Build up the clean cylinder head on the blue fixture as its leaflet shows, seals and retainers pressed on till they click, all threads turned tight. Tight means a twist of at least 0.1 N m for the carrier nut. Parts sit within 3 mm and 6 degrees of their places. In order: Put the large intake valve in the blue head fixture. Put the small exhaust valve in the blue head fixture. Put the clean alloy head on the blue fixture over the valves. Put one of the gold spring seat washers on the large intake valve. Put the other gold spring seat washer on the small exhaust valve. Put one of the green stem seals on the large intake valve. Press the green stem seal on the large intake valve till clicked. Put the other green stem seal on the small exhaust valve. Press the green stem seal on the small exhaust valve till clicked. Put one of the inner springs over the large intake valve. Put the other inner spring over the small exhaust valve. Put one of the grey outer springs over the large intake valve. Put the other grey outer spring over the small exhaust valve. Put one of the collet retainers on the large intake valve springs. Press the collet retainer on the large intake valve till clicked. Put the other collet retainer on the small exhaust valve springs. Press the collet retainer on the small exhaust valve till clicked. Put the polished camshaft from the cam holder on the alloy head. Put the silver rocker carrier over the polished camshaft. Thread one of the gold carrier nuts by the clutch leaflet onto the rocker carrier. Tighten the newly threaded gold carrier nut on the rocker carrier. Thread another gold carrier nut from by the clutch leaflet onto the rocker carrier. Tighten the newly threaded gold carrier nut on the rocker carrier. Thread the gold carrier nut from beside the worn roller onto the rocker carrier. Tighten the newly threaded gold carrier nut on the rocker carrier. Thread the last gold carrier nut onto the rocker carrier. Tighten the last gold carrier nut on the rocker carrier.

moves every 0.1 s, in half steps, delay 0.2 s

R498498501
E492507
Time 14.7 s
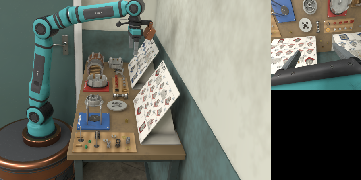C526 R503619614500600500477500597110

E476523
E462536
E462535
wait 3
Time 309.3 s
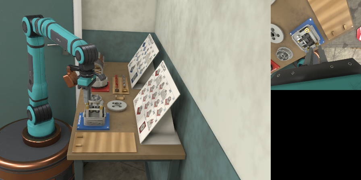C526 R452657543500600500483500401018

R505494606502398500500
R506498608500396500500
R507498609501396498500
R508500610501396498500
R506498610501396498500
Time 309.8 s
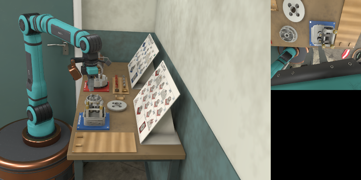C526 R454654563500600500549500413018

R505500610500396500500
R506498609500394500500
R507500610500394500500
R508500609502394499500
R506500610502396500500
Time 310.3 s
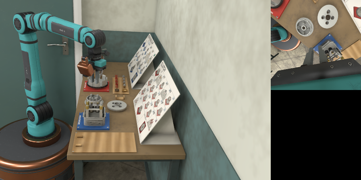C526 R455654585500600500595500469018

R505498610502396500500
R505498609502396500500
R507500610502396498500
R506500609503396499500
R508500610501396498500
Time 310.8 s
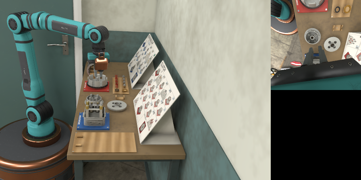C526 R457655607499600500591501542018

R507500609501396498500
R508500609501396499500
R506500609503396500500
R508500608503396501500
R507500608502396499500
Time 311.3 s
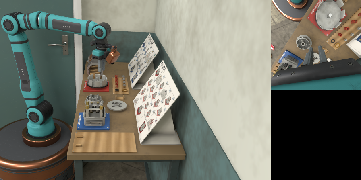C526 R459655629500600499539501592018

R507498608502396500500
R507498608502396500500
R507500610502396500500
R508500608502396501500
R509500609502396501500
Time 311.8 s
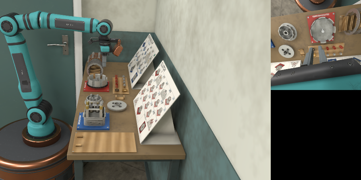C526 R461655651499600499466501594018

R509500610502394501500
R509500609503394500500
R509500608503396500500
R508500608503396501500
R508500610502396499500
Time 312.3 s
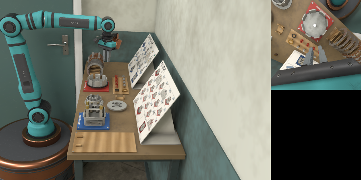C526 R463656673500600499411500546018

R509500609502396499500
R508500608502396500500
R508500608502396500500
R509500607502396500500
R509500609502396501500
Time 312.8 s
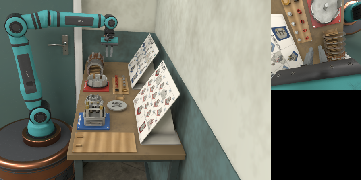C526 R464656695500600499403500475018

R509500608502396501500
R510500609500394500500
R510502607500394500500
R510500606500396500500
R508502582501420502500
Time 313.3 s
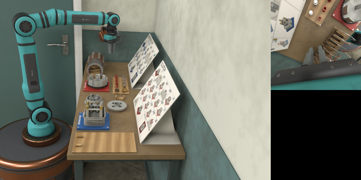C526 R467657717501600499446500416018

R505500549501452502500
hold
hold
hold
R498498498
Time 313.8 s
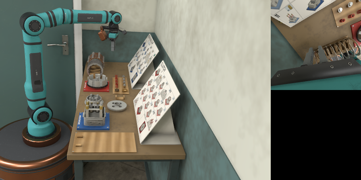C526 R468657730500600499487499401018

hold
hold
R497498494
hold
hold
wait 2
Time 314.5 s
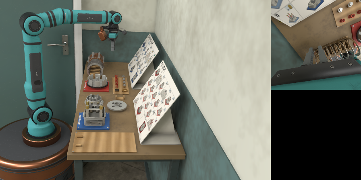C526 R468657730500600500486500401018

R512504531501474494500
R527512565500454484500
R556528598500454464500
R576538610500472444500
R592546610505488430500
R596548604508496426500
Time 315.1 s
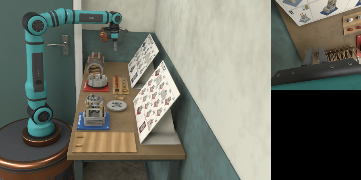C526 R475661742515599500507499400018

R589548588507498438500
R576550571506498452500
R562556550505498470500
R551562535
R542560522
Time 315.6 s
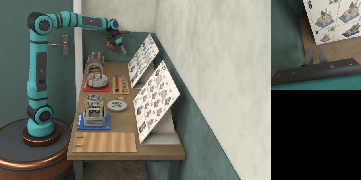C526 R493672760552586504509499400018

R533552515
R521532508
hold
hold
R498498498
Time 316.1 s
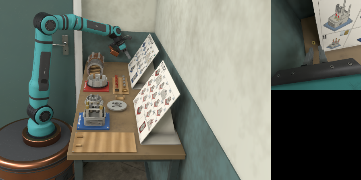C526 R499682763554584505510499400018

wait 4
R500498502
R501500506
R503502508
R505504509
R505506509
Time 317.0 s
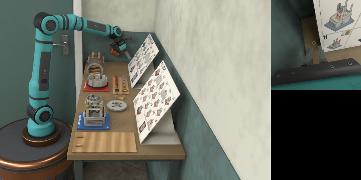C526 R500682764554584505510500400018

R505506507
R504508504
R504508500
R506508499
R506508499
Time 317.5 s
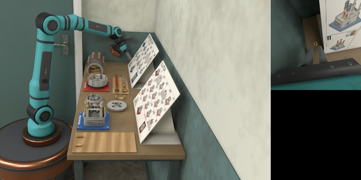C526 R501684766554584505510500400018

R506508499
R506510499
R506510499
R506510499
R506508499
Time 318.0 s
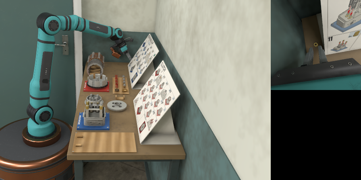C526 R502686766554584505510500400018

R506508499
R506508499
R506508499
hold
hold
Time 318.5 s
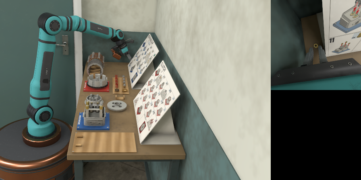C526 R504689766554584505510500400018

R500498498502500500500
hold
hold
R498496498
hold
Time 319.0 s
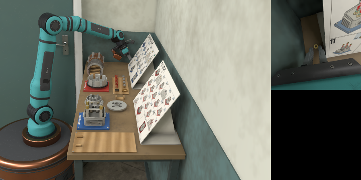C526 R504689766554584505510500400018

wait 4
R500496498
hold
hold
R500498498
R502502498
R504506496
R506508497
R506508497
R506508499
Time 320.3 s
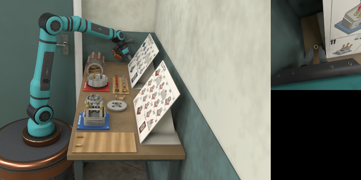C526 R505690766554584505510500400018

R506508499
R506508499
R504508498
R504508498
R504506500
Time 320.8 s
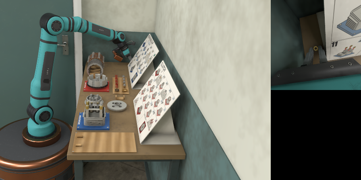C526 R507692766554584505510500400018

hold
hold
R498498498
hold
hold
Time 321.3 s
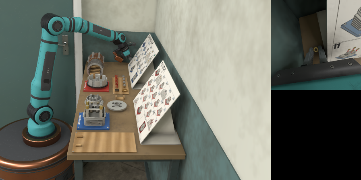C526 R507694766554584505510500400018

R498498498498500502482
hold
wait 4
R496492498
R488480497
R482470496
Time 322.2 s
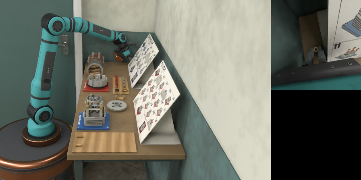C526 R507694766553585505510499400015

R478464494
R478462494
R478462494
R477460494
R475462492
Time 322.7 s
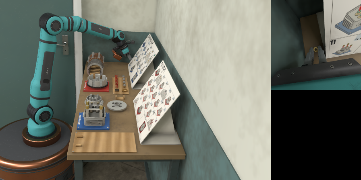C526 R504688766553585505510499400015

R473458485
R472454479
R472452475
R476458478
R483470484
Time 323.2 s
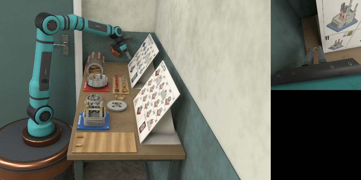C526 R499680764553585505510499400015

hold
R496492496
hold
hold
hold
R490488475502504498500
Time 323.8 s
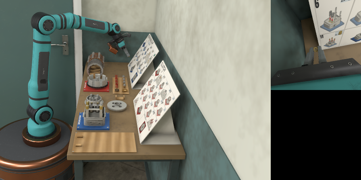C526 R497676761553585505510499400015

R483480448502508498500
R477474403502514498500
R477476368500520500500
R478480342500524500500
R476482333498526500500
R474480328498526500500
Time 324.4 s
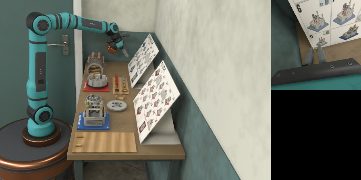C526 R494673746554584501502500400015

R474480327498526500500
R476480327498526500500
R476480328498526500500
R474482328498526500500
R475482330498526500500
